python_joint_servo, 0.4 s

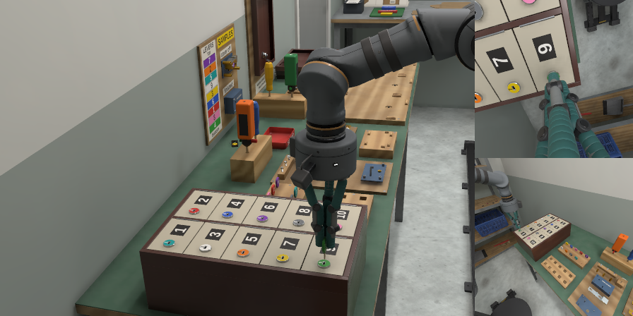R joints -101 92 46 68 -22 79 48, 483 224 184, 0 0 -100, -88 -47 0, 5. Torso joints 791. Base. Camera 315 1107 755, 31 -85 -41, -95 -32 -6
arm.servo_j([-1.760, 1.611, 0.797, 1.178, -0.386, 1.378, 0.839])
arm.gripper.move(0.005)
torso.move(0.791)
base.move(0.000, 0.000, 0.000)

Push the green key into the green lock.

arm.servo_j([-1.763, 1.615, 0.817, 1.179, -0.376, 1.351, 0.847])
arm.gripper.move(0.000)
